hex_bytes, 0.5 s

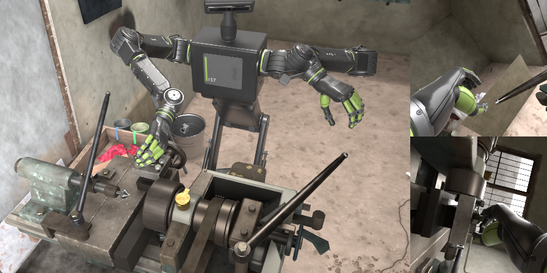R -232 768 795, -78 41 -47, 45 -16 -88, 6, tips 14 34 124, 21 69 125, 5 41 112, -12 92 122, -27 92 108. L 358 666 811, 29 91 -30, -62 42 66, 47, tips 15 -16 124, 21 -77 125, 3 -78 125, -12 -79 122, -27 -80 109. Camera 1940, -3 66 76, 100 4 0

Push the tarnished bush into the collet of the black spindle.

7CD8047E8800800800FFF800800800800800800800800800800800800800800800800800800800800800831800800800800800800800800800800800800800800800
